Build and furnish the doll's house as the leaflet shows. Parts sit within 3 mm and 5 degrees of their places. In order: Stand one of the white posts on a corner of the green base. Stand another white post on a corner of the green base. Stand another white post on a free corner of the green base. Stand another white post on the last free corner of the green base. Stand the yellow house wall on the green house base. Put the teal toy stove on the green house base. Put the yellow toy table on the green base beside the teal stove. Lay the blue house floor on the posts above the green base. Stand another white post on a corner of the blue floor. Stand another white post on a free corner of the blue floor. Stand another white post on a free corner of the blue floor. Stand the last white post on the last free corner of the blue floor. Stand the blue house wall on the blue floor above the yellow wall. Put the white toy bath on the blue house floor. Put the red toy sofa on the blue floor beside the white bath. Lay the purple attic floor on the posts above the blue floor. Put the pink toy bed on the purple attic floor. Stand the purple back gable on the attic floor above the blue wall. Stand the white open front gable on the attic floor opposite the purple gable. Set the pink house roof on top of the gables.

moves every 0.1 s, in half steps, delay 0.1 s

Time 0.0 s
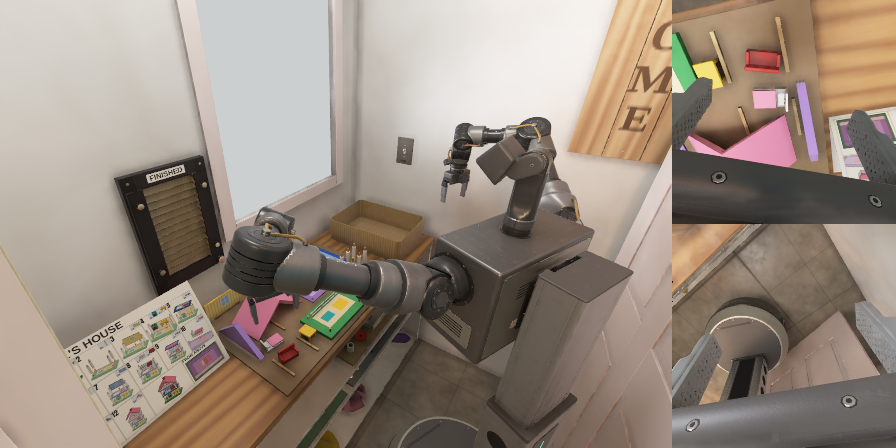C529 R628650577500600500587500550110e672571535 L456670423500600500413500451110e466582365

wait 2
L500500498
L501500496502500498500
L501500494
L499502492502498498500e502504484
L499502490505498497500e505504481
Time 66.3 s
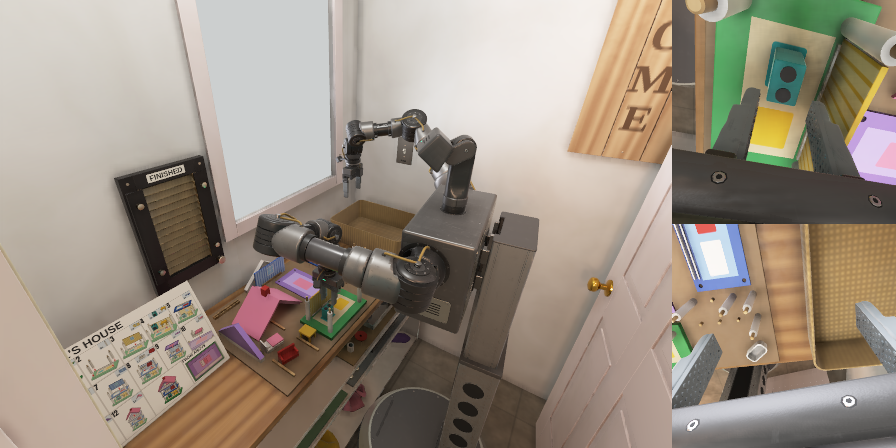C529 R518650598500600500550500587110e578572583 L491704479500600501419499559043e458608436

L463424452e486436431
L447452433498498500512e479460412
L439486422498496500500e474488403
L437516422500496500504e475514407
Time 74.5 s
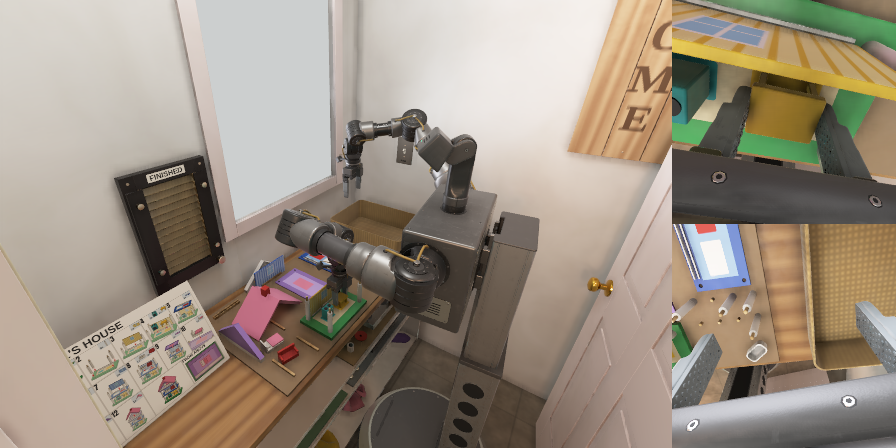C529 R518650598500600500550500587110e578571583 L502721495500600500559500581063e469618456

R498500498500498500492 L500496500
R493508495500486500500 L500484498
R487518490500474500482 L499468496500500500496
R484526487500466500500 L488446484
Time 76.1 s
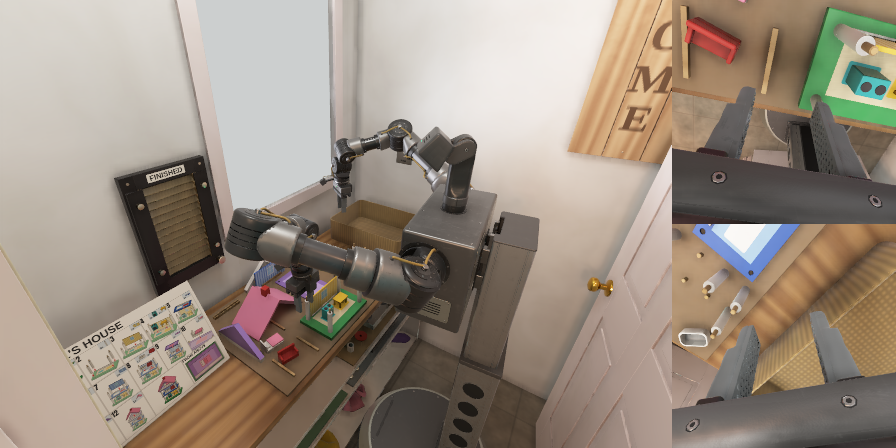C529 R505669589500600500463500593036e565581583 L471690452500600501559499580046e453592404

R482526487502462502500e484524502 L440460416
R482526485500462500500e481532503 L442460416
R482528487500462500500 L441460418
R480528487500462500500 L443464423e527484417
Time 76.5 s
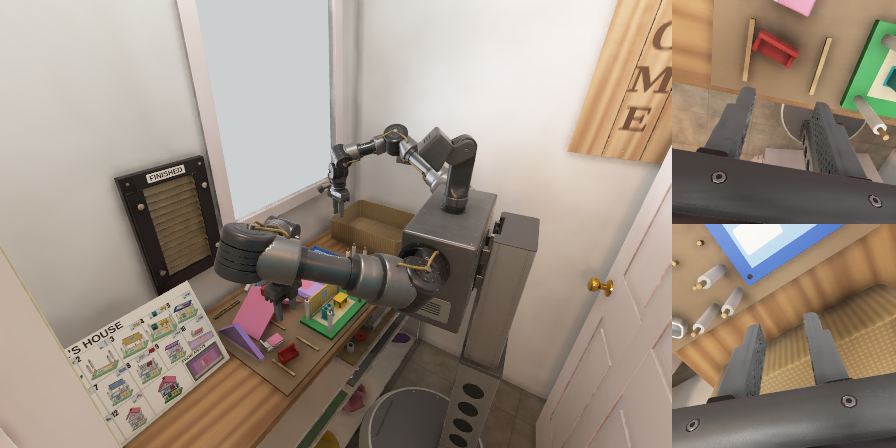C529 R501674586500600500439500579032e561586582 L458682435500600501559499580046e455588381

R480528485500462500500 L448466430e525490429
R482526485500460500500e480526497 L460472443e520494450
R482528485500460500500e482526497 L475482464
R481530489500462500500 L486492484
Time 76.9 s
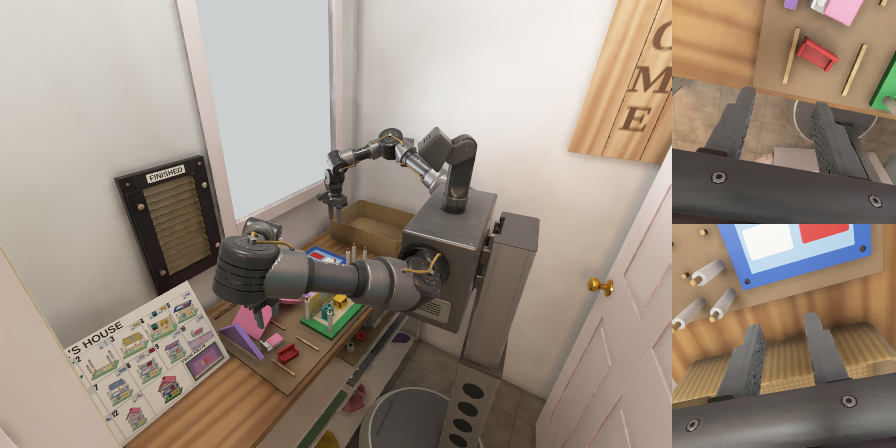C529 R496681583500600500417500556032e555591581 L448675421501600501559499580046e461586364

R481528489500462500500e479518491 L495498495
R480526487500462502500e481526495
R480528485500460500500
R480528485500460500500
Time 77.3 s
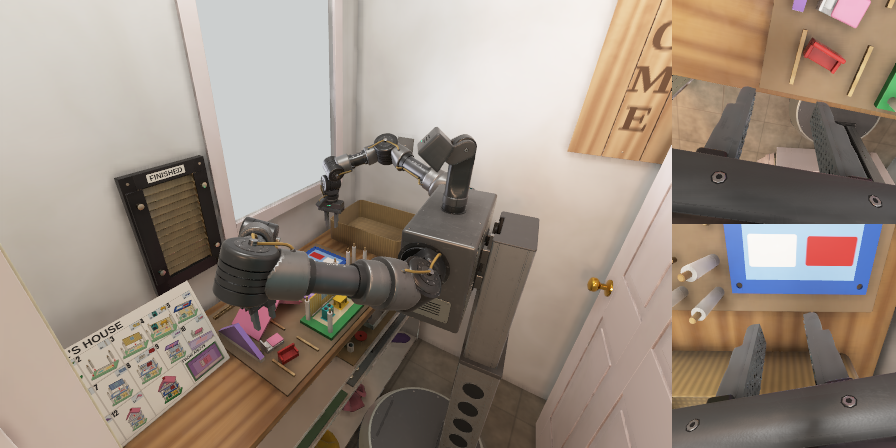C529 R493686580500600500406500534032e552594579 L447675420500600500559499580046e461586364

R482528485500462500500e479518489
R482526487500462502500e481526493
R480526487500462502500e481524491
R482528487500462500500
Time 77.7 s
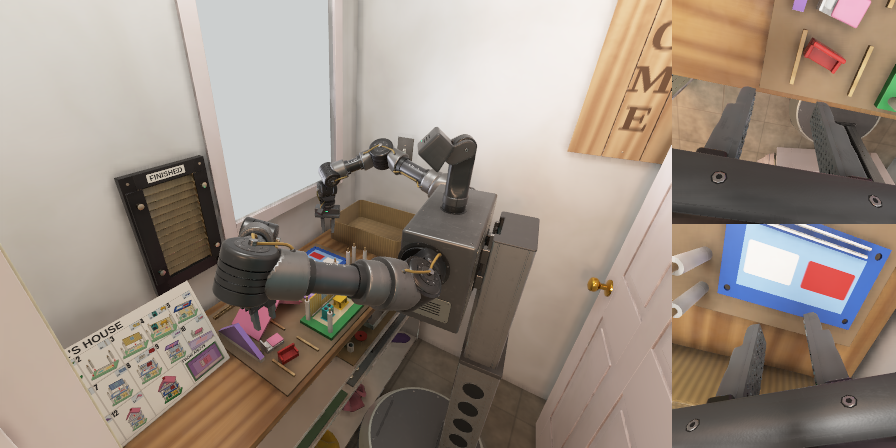C529 R489692577500600500400500506032e547599577 L448675420500600500559499581046e461586364

R482528485500460500500
R482528485500460500500e480524487 L500500500
R480526487500462500500e480528487
R480528487500462500500
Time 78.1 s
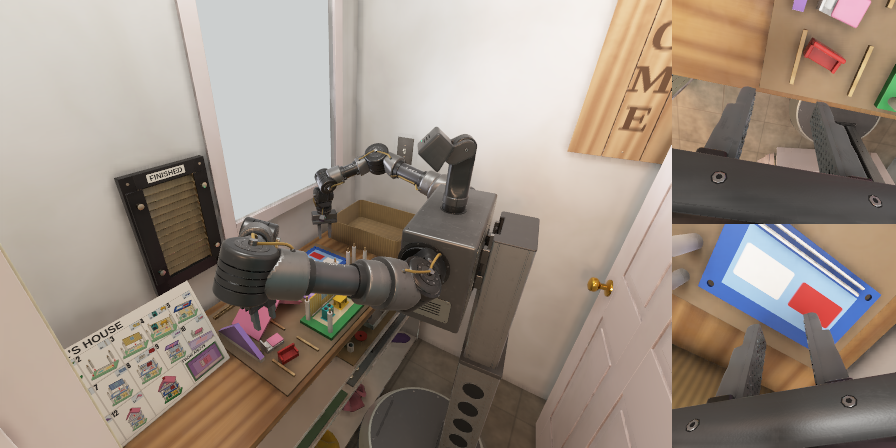C529 R484698574500600500403500475032e541605573 L448675420500600500559499581046e461586364

R482528487500462500500
R482528485500460502500e482526485
R480526487500462502500e484524485
R482528485500462500500e481522481
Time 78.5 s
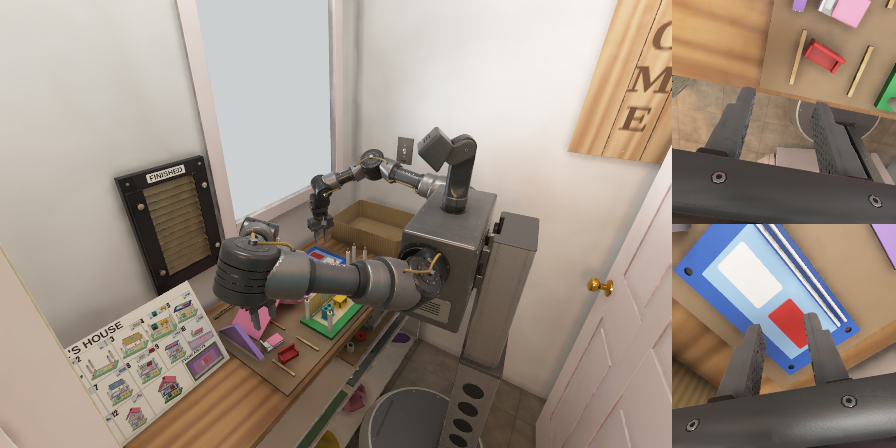C529 R480704571500600499414500449032e537609570 L448675420500600500559499580046e461587364

R482526487502462500500e481522481
R480526487502460500500e481528481
R482528487500462500500
R483528489500468500500
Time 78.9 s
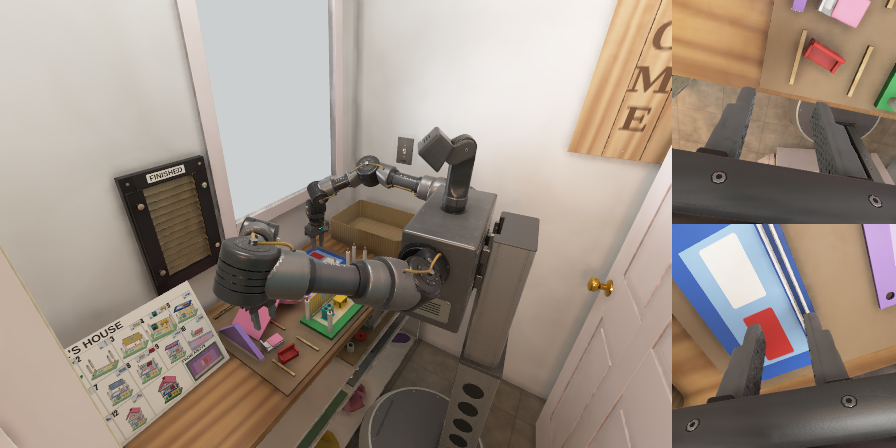C529 R476710569500600500432500427032e533615565 L448675420500600500559500581046e461586364

R487526490500474502500e490524488
R495516495500486502500e496520497
R500506500e498510500 Le500500502
R500500502500500500500
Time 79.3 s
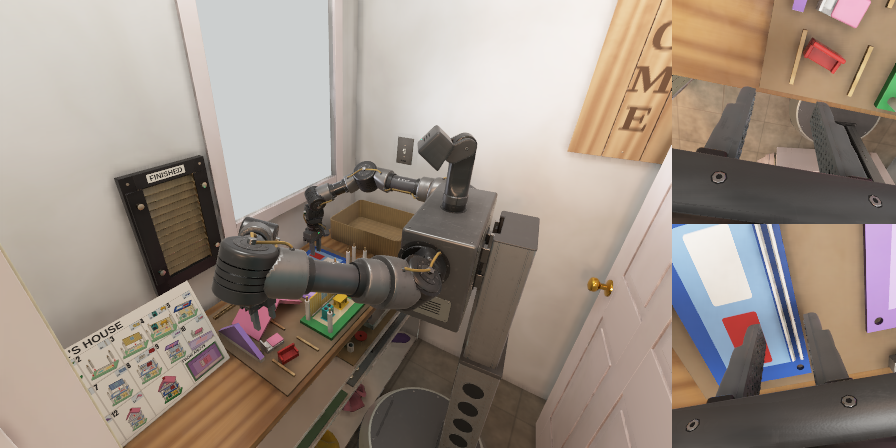C529 R474713568500600500441500419032e531618563 L447675421500600500559499580046e460586364

hold
hold
hold
R502510498
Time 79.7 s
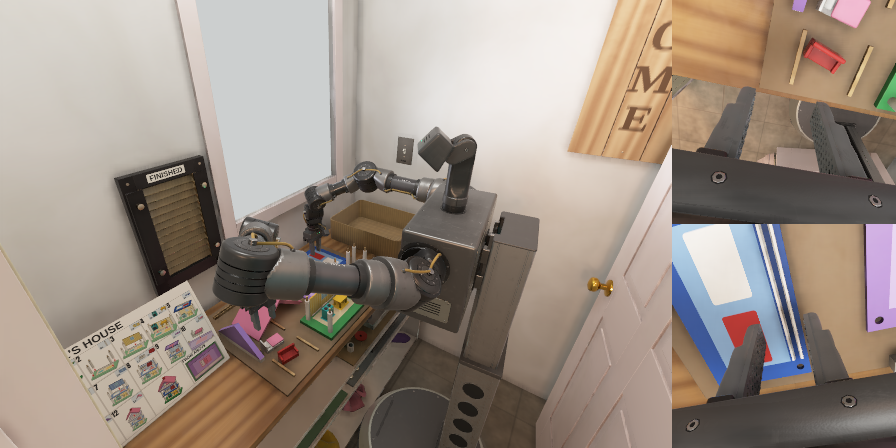C529 R474714567500600500441500419032e531618563 L448675420500600500559499580046e461586364

R505522497
R507540497
R505552497
R502552498
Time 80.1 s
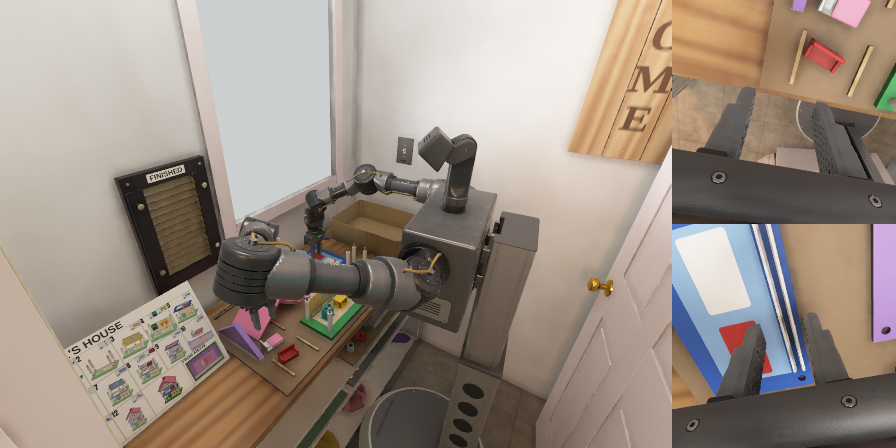C529 R475719567500600500441500419032e531621563 L448675420500600500559499580046e461586364

R502542498
R502530500
R500520500
R500510500
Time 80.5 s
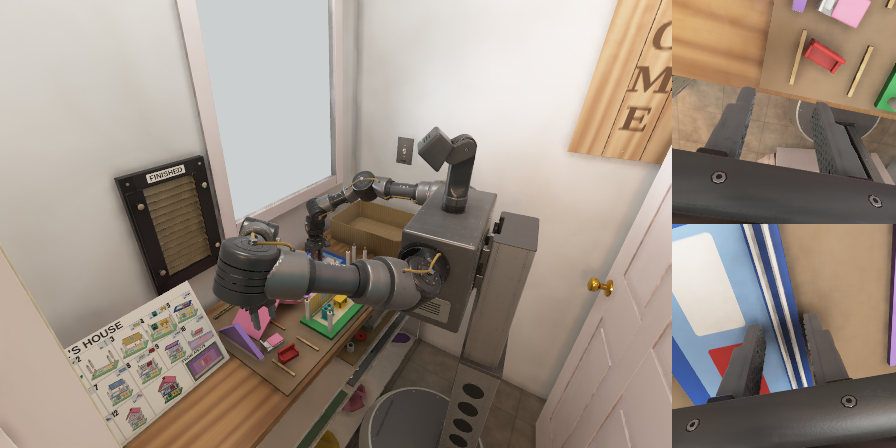C529 R475728567500600500441500419032e530628562 L448675420500600500559499580046e461586364

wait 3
R500500500500500500474
hold
R500500500
hold
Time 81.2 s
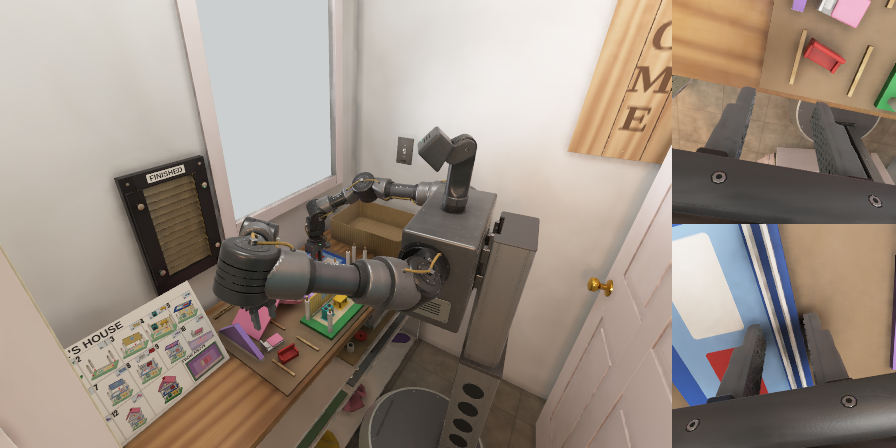C529 R475729567500600500441500419032e530629561 L448675420500600500559499580046e461586364

hold
hold
R500490500
R500472500
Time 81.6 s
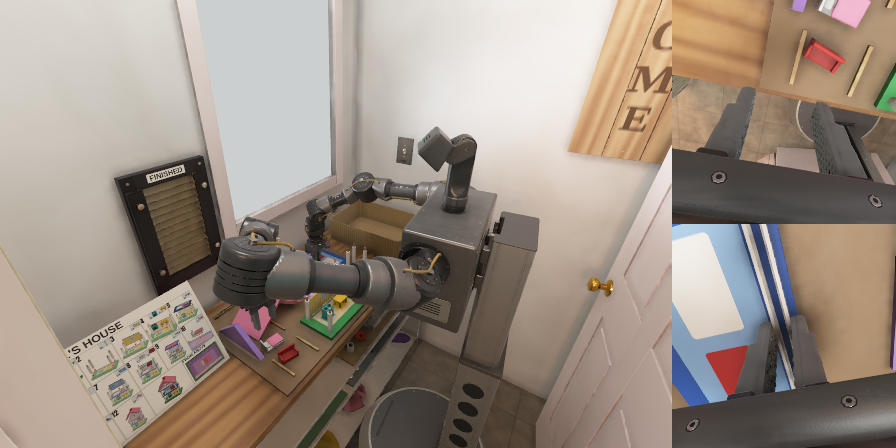C529 R475728567500600500441500419013e530629561 L448675420500600500559499580046e461586364

R500446500
R502418500
R502398500
R501390496
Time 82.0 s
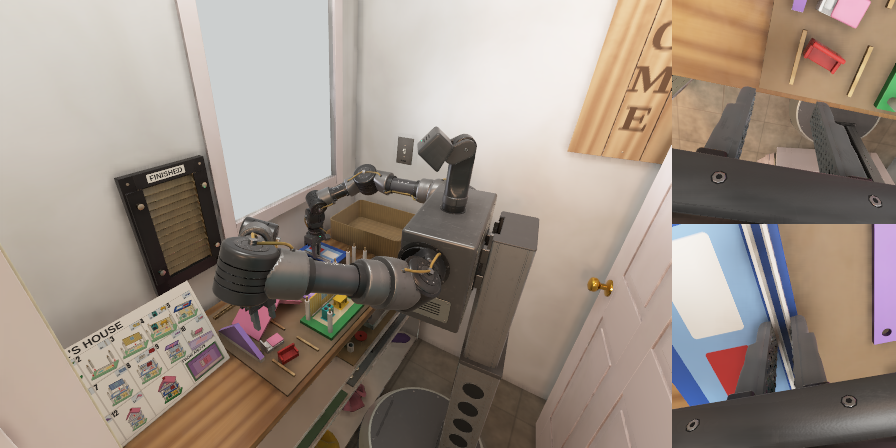C529 R475716567500600500441500419013e532621564 L447675421500600500559499580046e461586364

R503400490500506498500
R503416482500514498500
R504434472500524500500
R506450460500534500500
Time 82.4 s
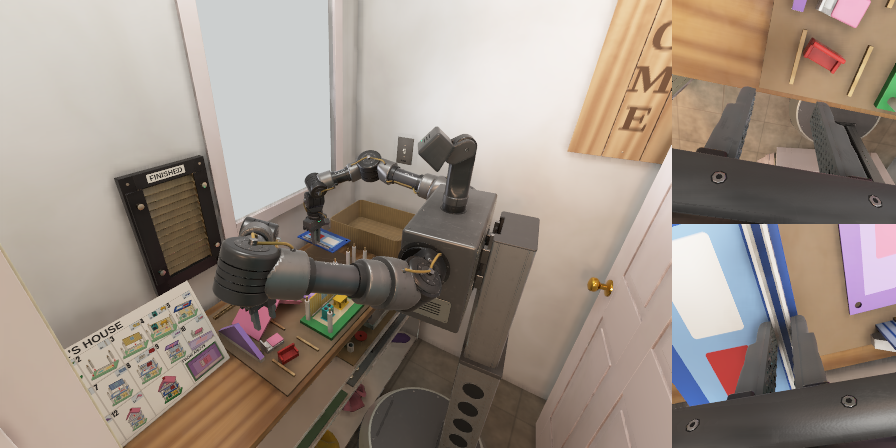C529 R475696564500600500436500424013e534608565 L448675420500600500559499581046e461586364

R510464449500538500500
R511476441500540498500e499476490
R509488437500540498500e498478488
R510496435500540500500e494488487
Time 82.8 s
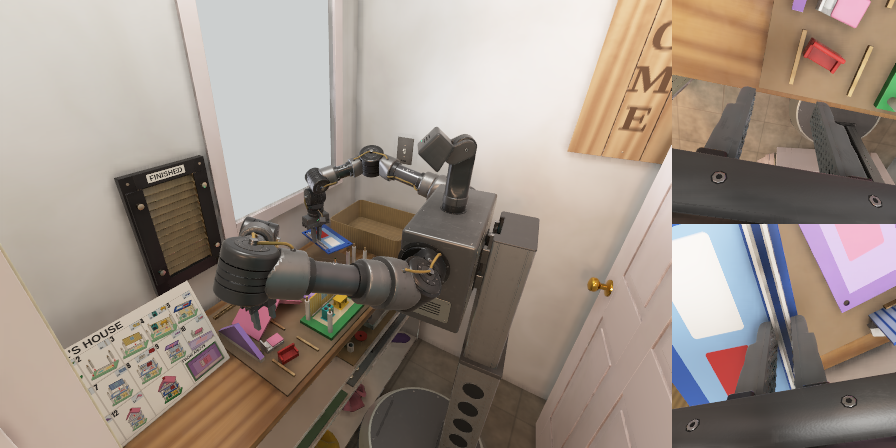C529 R477690553500600500417500444013e535602565 L448675421500600500559500580046e461586364

R510500435500538500500e492488485
R512504435498538498500e489494482
R512502435498540500500e488500484
R510504435500540500500e488506484
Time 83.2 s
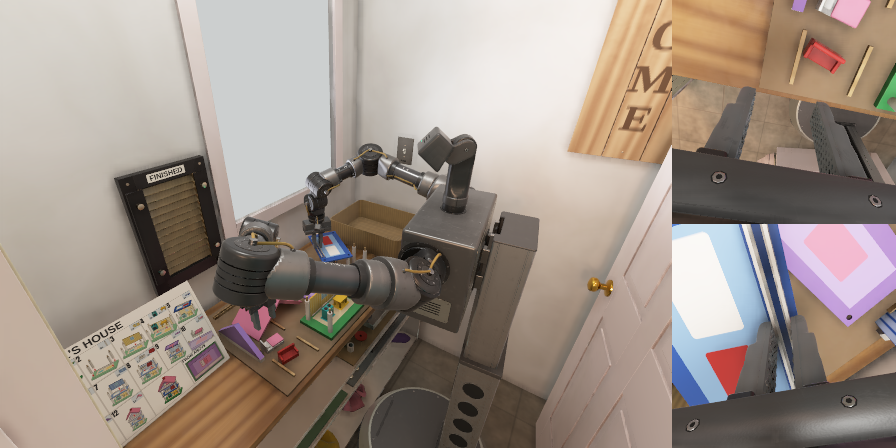C529 R479690538500600500404500473013e533600562 L448675420500600500559499580046e461586364

R510502435500540500500e485496476
R510502435500540498500e484492471
R512502435500540498500
R510504435500540500500
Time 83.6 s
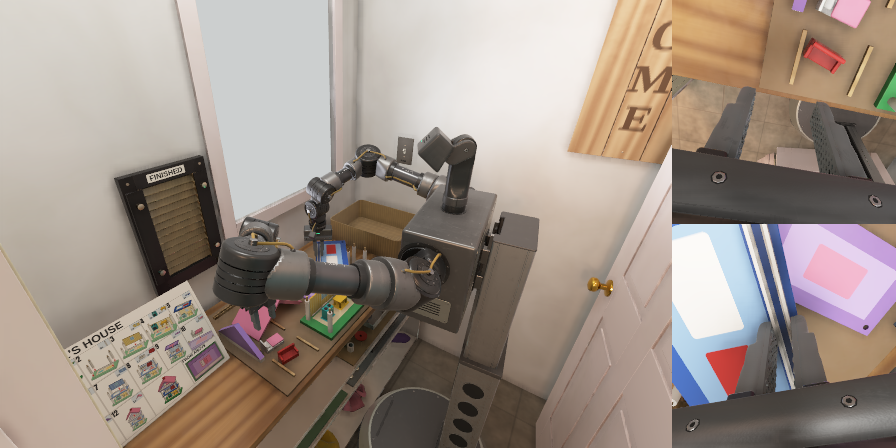C529 R481690525500600500400500502013e529600556 L448675420500600500559499580046e461586364

R510504435498538500500e484496469
R509502437498538500500e483492465
R512500435500538498500e483500467
R512502435500540500500e481506465
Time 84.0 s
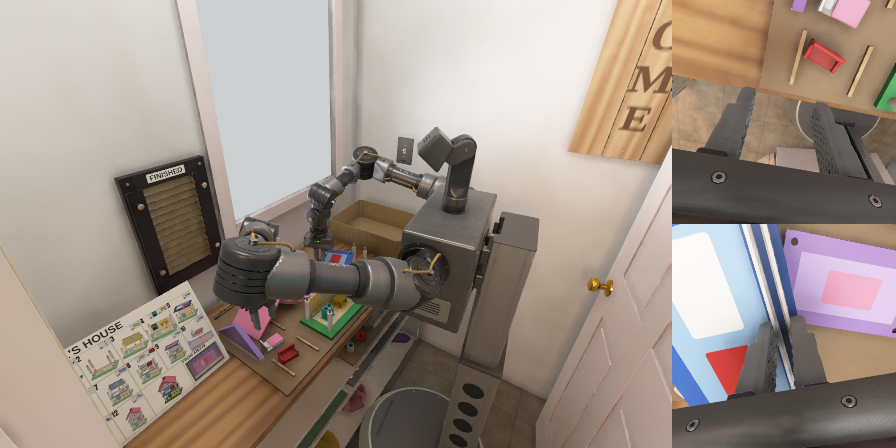C529 R483691513500600500403500526013e527600551 L448675421500600500559499580046e461586364

R511506437500540500500e484496461
R509508437498540500500e482498457
R511512443500534498500
R509516453500524500500
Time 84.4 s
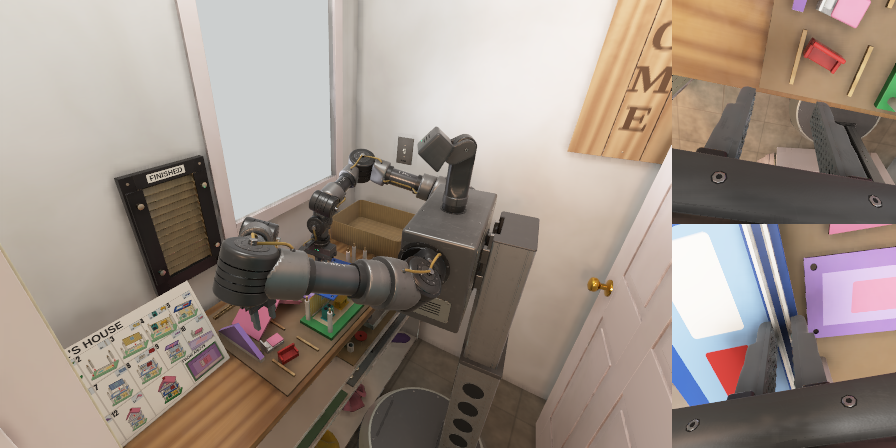C529 R485693498500600500416500554013e522601542 L448675420500600500559499580046e461586364

R504514470500512500500
R502508488498504500500
hold
hold
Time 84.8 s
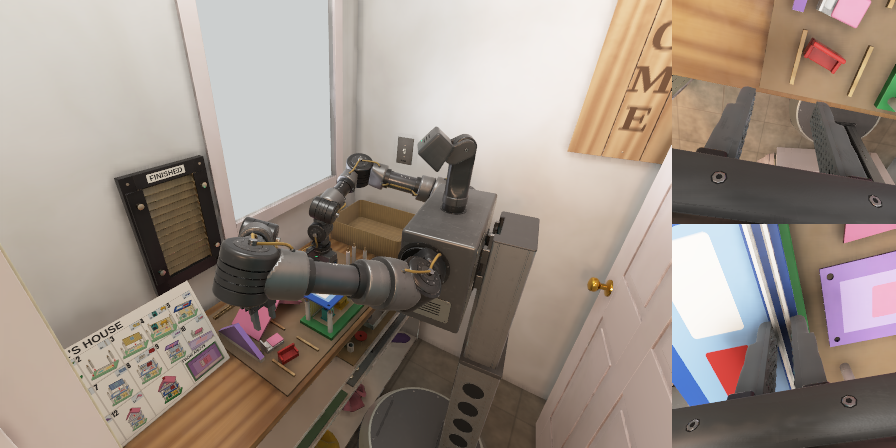C529 R486695494500600500419500559013e521603539 L447675420500600500559499580046e461586364

R502498500500500500500
hold
R500498500
hold
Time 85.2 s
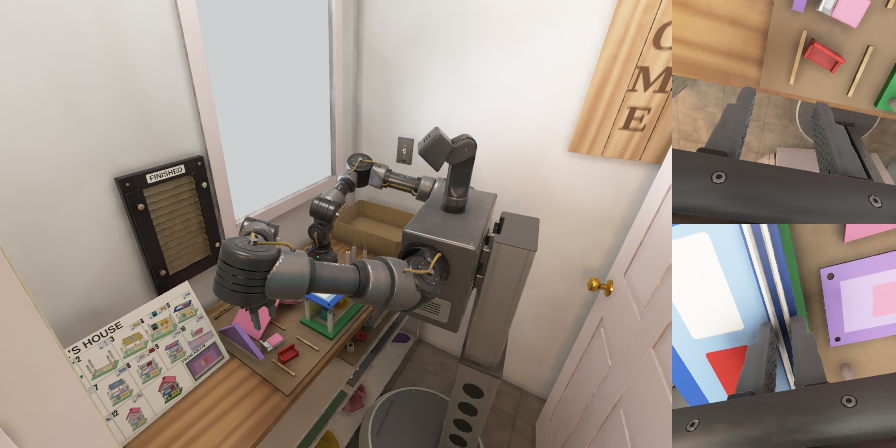C529 R486695494500600500419500559013e521603539 L448675420500600500559499580046e461586364

R502502502
R504506501
hold
hold
hold
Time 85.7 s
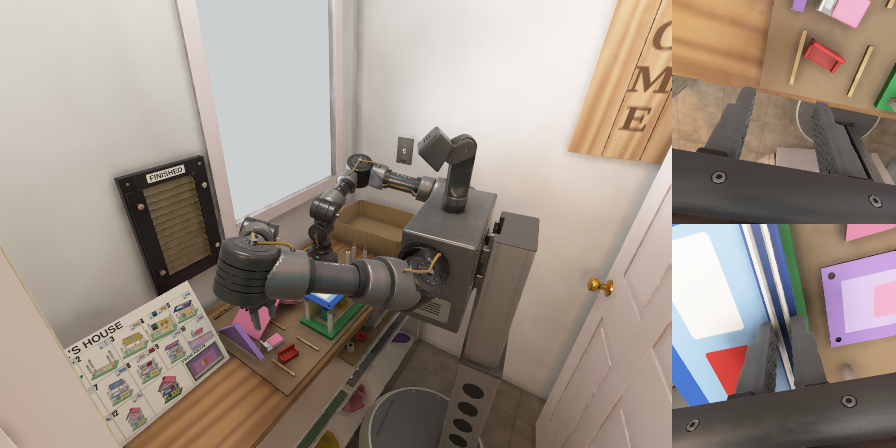C529 R486696494500600500419500559013e521603540 L448675420500600500559499580046e461586364

R502502500
R502506500
R502510500
R500510500
R500510500
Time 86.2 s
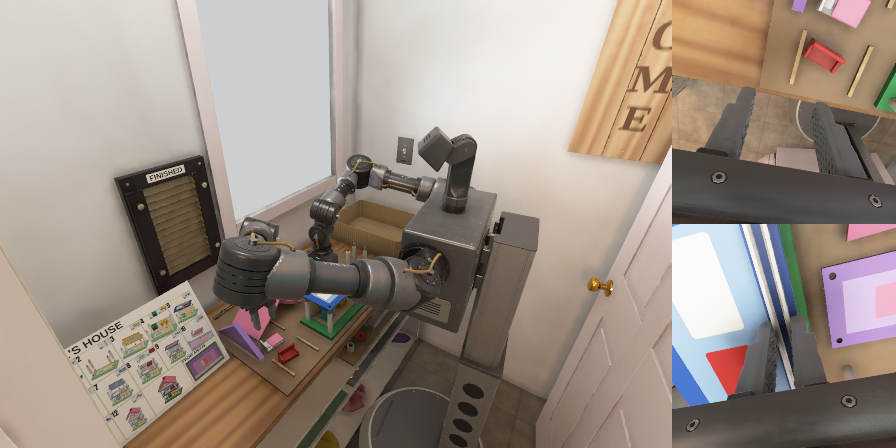C529 R486697494500600500419500559013e521604540 L448675420500600500559499580046e461586364

R500510500
R502510500
R502510500
R500510500
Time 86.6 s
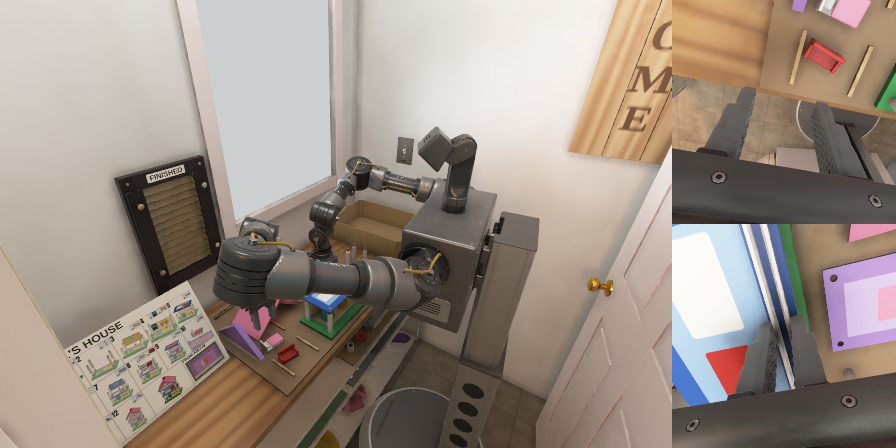C529 R486700494500600500419500559013e520606540 L448675420500600500559499580046e461586364

R500510500
R500508500
hold
hold
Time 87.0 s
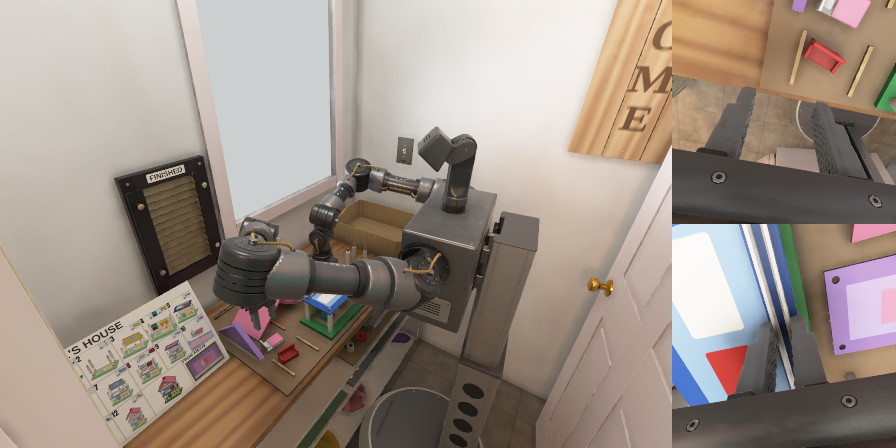C529 R486702494500600500419500559013e520608540 L447675420500600500559499580046e461586364

hold
hold
hold
R500500500500500500512
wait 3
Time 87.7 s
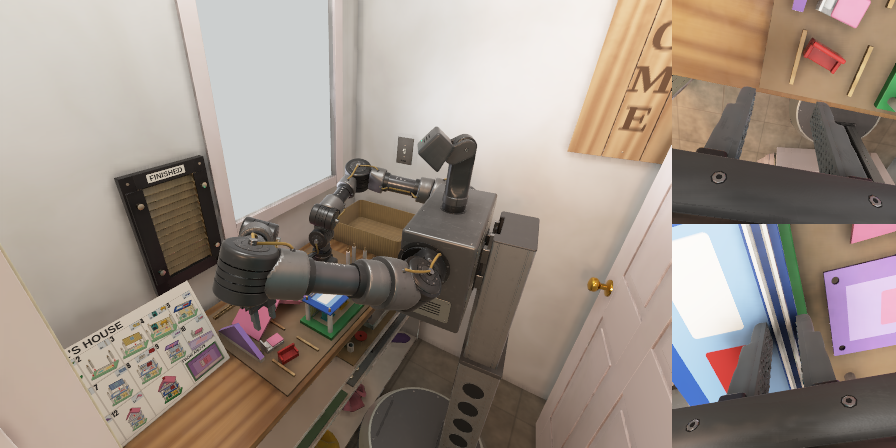C529 R486702494500600500419500559025e520608539 L448675420500600500559499580046e461586364

R502498500
R503486505
R504472517500500500504
R511468548
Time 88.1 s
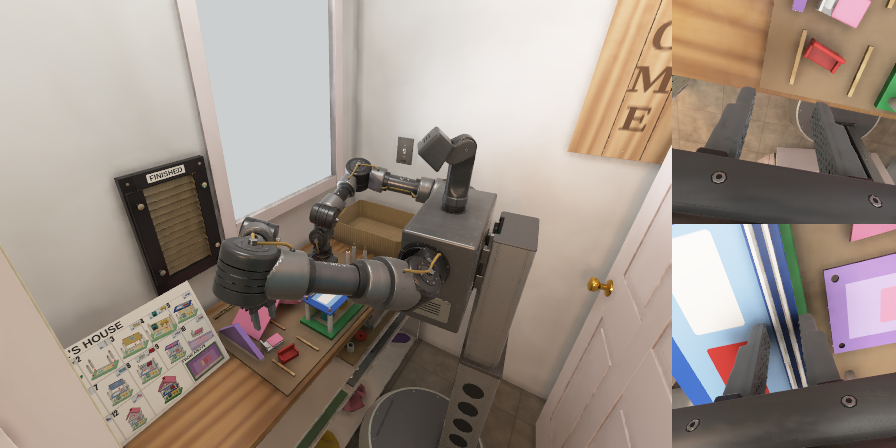C529 R487699496500600500419500559025e521606541 L447675420500600500559499580046e461586364

R520476582500500500508e534472568
R525486605
R528490613500500500503
R528492613
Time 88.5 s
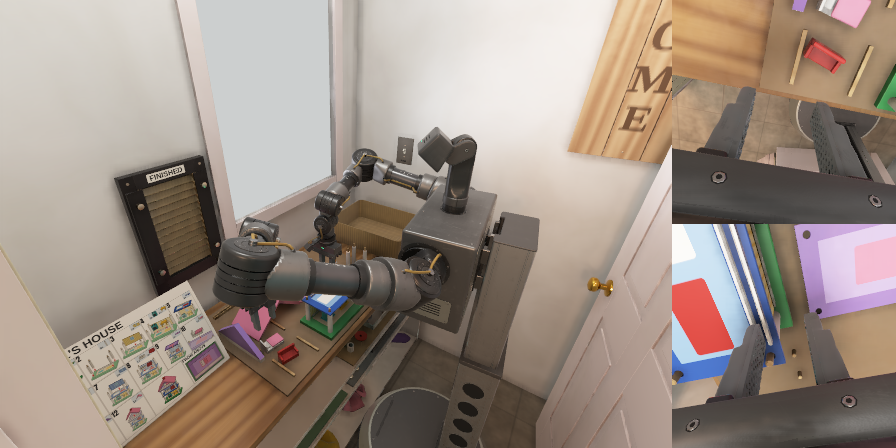C529 R491695515499600500419500559036e529602557 L448675421500600500559499580046e461586364

R526492611
R525498605
R523508592e547496553
R515522561
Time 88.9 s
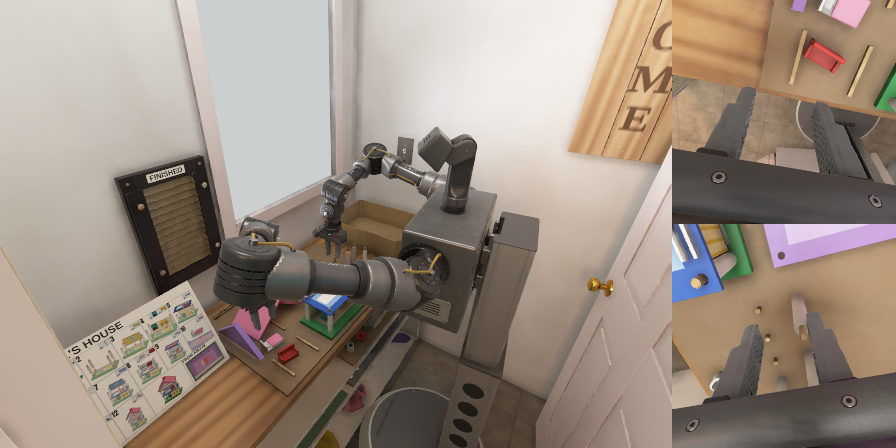C529 R496695535499600500419500559036e538601569 L448675420500600501559499581046e461586364

R506532527
R501526506
hold
hold
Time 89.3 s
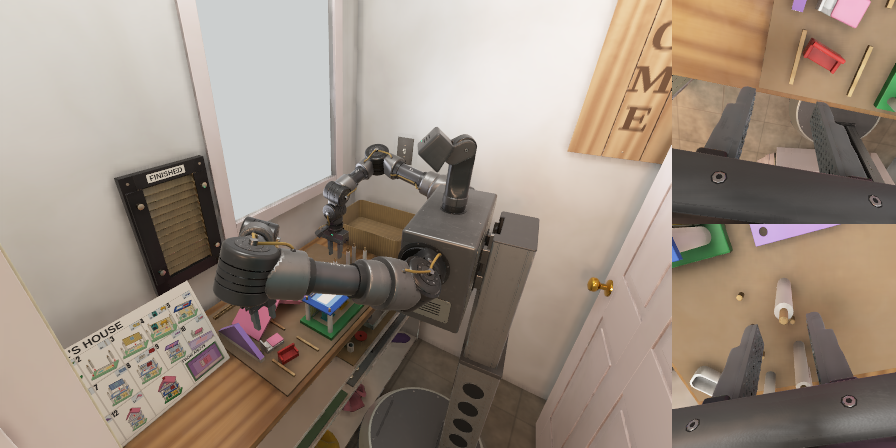C529 R497700541500600500419500559036e542603574 L447675420500600500559499581046e461586364

hold
hold
R500510500
R500524500
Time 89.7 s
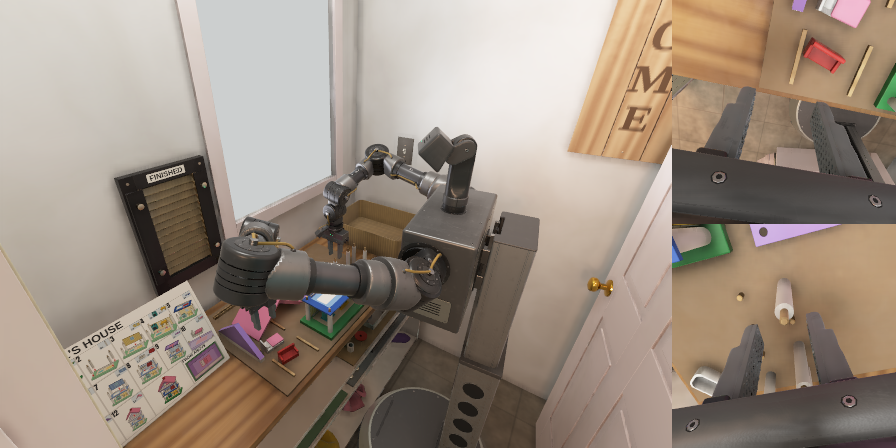C529 R497700540500600500419500559036e542604573 L448675420500600500559500580046e461586364

R500542500
R500554500
R502554500
R502544500
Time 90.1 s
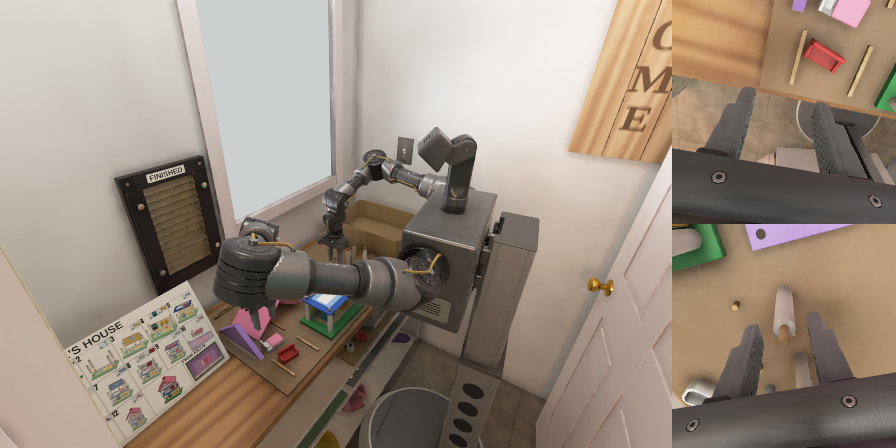C529 R497710540500600500419500559036e540611573 L448675420500600500559499580046e461586364

R500532500
R500520500
R500510500
R500502500
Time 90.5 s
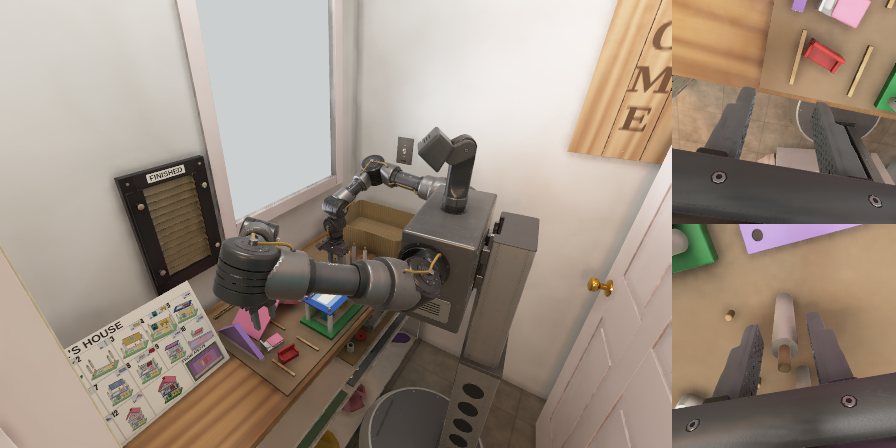C529 R497715540500600500419500559036e539615573 L448675420500600500559499580046e461586364

hold
R500498500500500500472
hold
hold
hold
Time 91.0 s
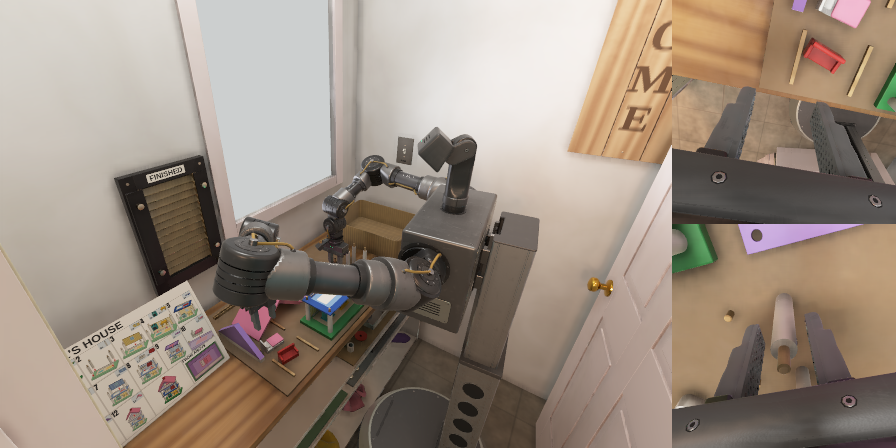C529 R497715540500600500419500559020e539615573 L448675420500600500559499581046e461586364

hold
hold
R500498500
R500484500
R500464500
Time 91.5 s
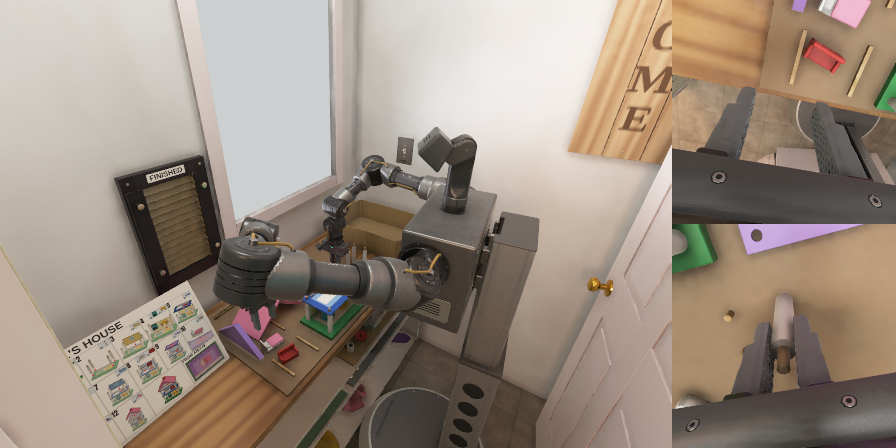C529 R497715540500600500419500559017e539615573 L448675420500600500559499580046e461586364

R502436498e508452501
R503414496e510434498
R502400484
R505398466
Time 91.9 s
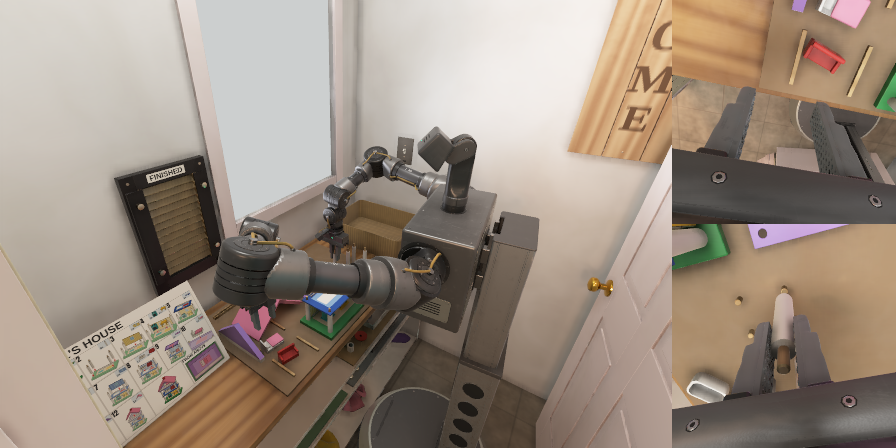C529 R498698539499600500419499559017e542602573 L448675420500600500559499581046e461586364

R509410443
R512428423
R511452411
R510468408e471474451
